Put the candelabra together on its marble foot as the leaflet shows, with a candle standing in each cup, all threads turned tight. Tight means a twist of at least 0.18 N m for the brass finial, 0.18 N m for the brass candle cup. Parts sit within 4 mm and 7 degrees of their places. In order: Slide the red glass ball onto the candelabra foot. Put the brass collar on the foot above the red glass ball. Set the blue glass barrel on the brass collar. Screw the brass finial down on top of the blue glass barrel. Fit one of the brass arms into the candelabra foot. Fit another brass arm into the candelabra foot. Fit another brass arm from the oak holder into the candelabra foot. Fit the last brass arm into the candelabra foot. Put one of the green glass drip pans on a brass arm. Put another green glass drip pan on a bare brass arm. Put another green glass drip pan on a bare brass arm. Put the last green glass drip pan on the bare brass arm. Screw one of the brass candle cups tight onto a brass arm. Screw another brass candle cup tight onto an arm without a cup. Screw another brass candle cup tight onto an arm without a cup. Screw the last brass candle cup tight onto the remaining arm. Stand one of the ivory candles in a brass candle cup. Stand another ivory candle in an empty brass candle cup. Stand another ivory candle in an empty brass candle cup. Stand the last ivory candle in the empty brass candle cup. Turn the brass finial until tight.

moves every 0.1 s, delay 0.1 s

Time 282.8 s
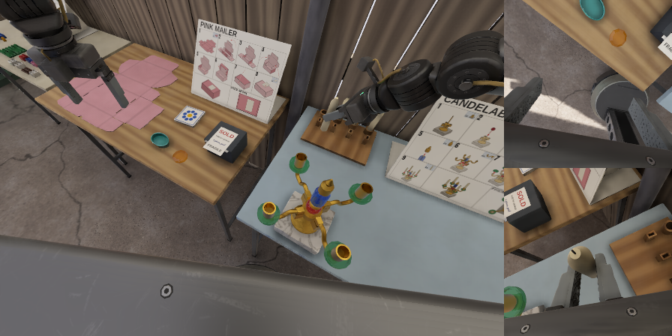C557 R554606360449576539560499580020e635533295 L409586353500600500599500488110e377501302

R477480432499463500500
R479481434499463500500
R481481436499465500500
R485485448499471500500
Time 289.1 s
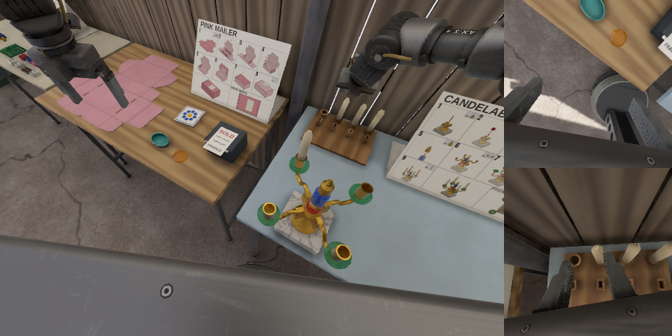C557 R588619410528577558590500456039e598543321 L409586353500600500599500488110e377501301

R514515516500515499500
R506507507
hold
hold
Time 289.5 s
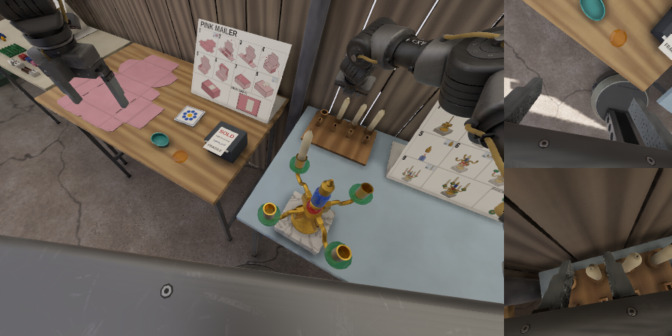C557 R592623414536577553583500444039e589548324 L409586353500600500599500488110e378501301

hold
hold
hold
R499501500
hold
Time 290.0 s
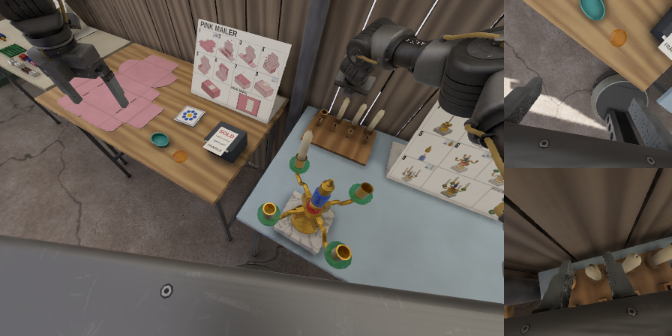C557 R592623414536576553583500444039e589548324 L409586353500600500599500488110e378501301

hold
hold
R500513500
R500525500
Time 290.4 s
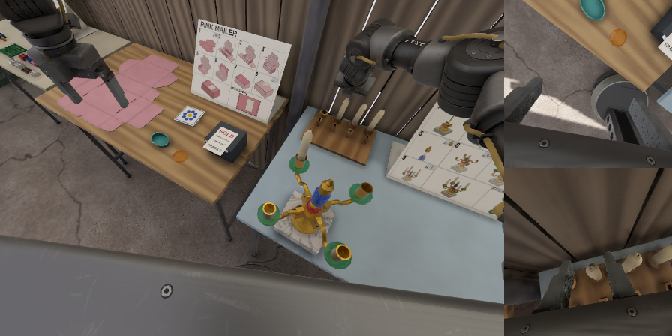C557 R592624415536576554583500444039e589549324 L409586353500600500599500488110e378501302

R501535499
R501534500
R500535500
R499533500
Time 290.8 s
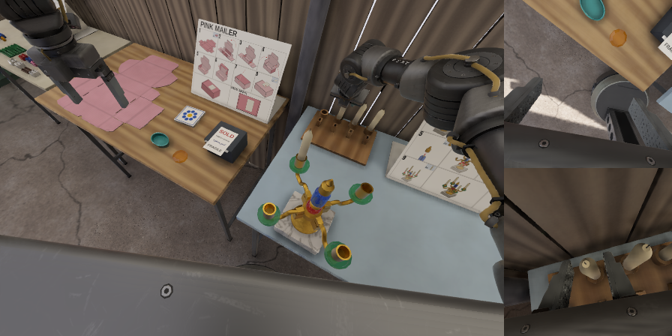C557 R592637414536577553583500444039e587558325 L409586353500600500599500488110e377501301

R500526500
R500517500501500500461
R500508500
hold
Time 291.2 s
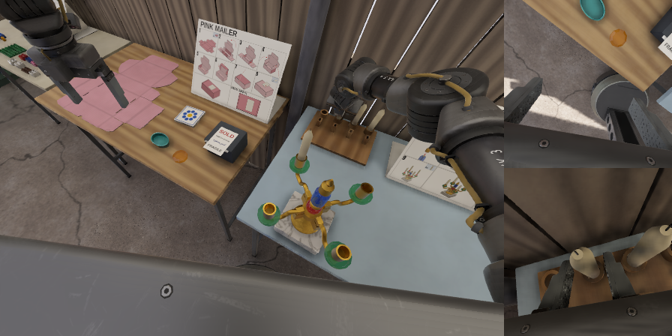C557 R592645414536576554583500444038e585564325 L409586353500600500599500488110e377501301

hold
hold
hold
R500499500
R500494500
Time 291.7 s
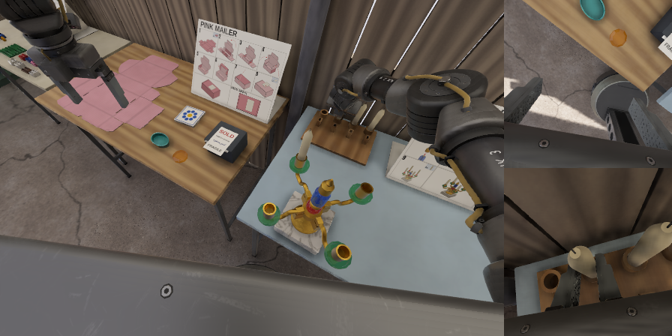C557 R592645415536576554583500444020e585564325 L409586353500600500599500488110e378501301

R500487500e502488501
R500478500e504481501
R500471499
R500467499
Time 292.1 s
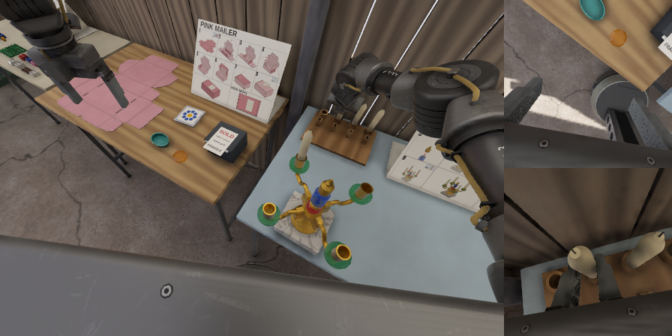C557 R592638414536576554583500444020e587559325 L409586353500600500599500488110e377501301

R500467499
R501470500
R500475500
R500484500
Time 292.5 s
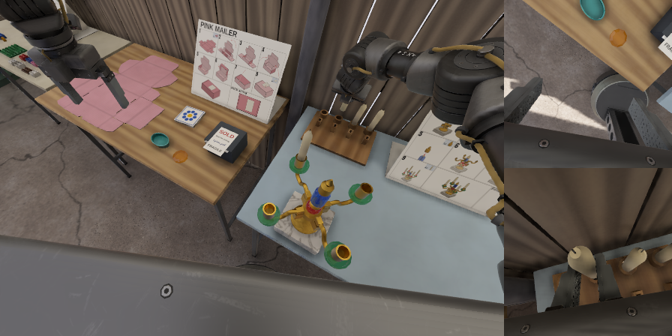C557 R592627414536576554583500444020e589551324 L409586353500600500599500488110e377501302

hold
hold
hold
hold
R491494493500491500500
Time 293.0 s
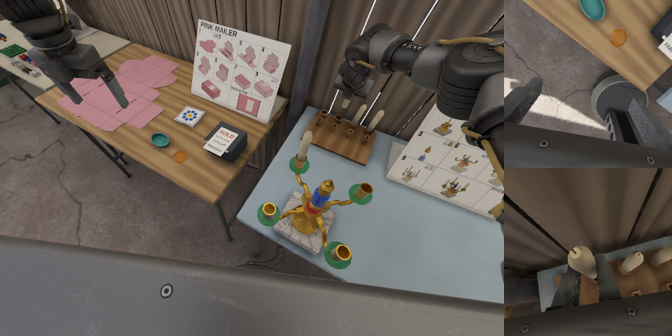C557 R592625414536576554583500444020e589550324 L409586353500600500599500488110e377501301

R480487484500481500500
R468478473500470500500
R460473465500463501500e551463474
R455470461499458501500e548464471
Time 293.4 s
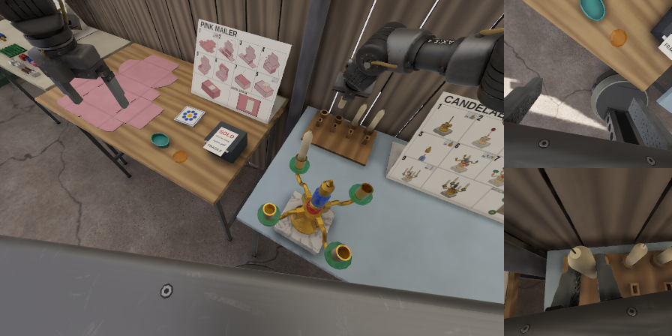C557 R582619406517576563597500474020e604540318 L409586353500600500599500488110e377501302

R453469459499456500500
R451470458499455500500
R452470457500455501500
R452470456500455501500
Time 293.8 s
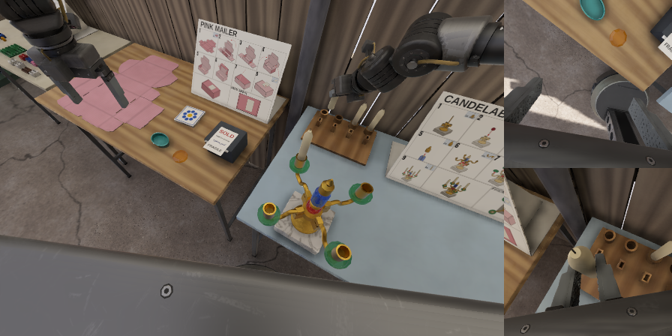C557 R564607390481576562595499530020e619530308 L409586353500600500599500488110e378501301

R453469456500456501500
R453469455500456500500
R454469454500456500500e502482491
R455469453500455500500e496480495
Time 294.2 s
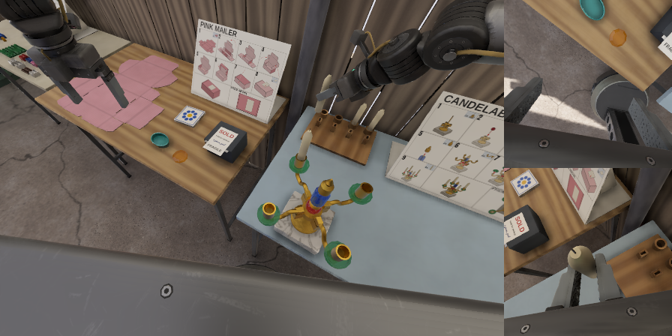C557 R547596373451576542564499577020e624524302 L409586353500600500599500488110e377501302

R456469453499456500500e489480500
R457470452499456500500e484481504
R458471450499456501500e478480507
R461475447500455501500
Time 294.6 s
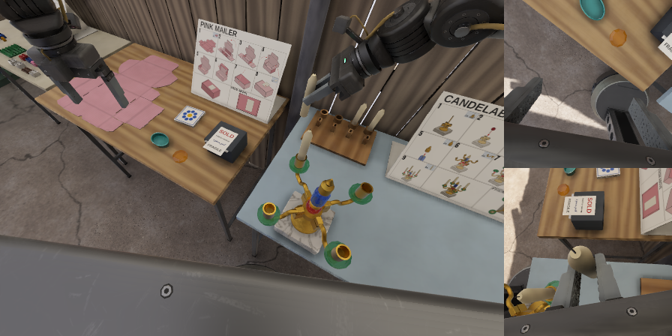C557 R531585355436576509513499599020e618516303 L409586353500600500599500488110e377501302

R465480443500455500500
R471490438500456500500
R477499435499456500500
R486511433499455500500
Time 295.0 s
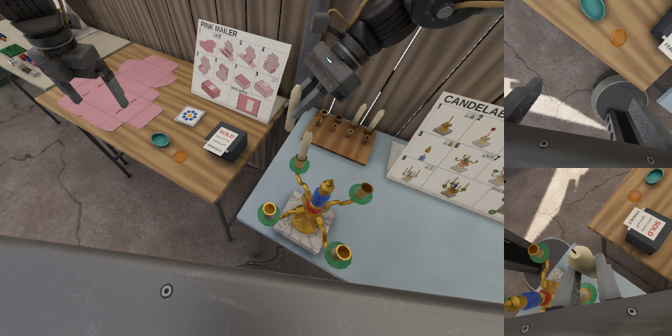C557 R519580333442577473457499590020e608510306 L409586353500600500599500488110e378501302

R495520436499456500500
R504528440499457500500e463491511
R509531447499460500500e460491511
R510528459500467500500
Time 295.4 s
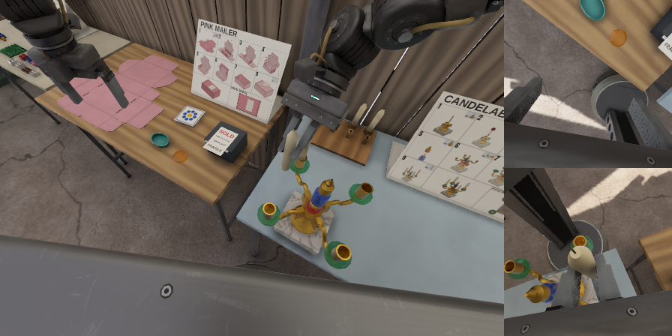C557 R519590310465576445415500553020e595507310 L409586353500600500599500488110e378501301

R508522471500476500500
R505512485500487500500
R503505494
R501500499500499500500
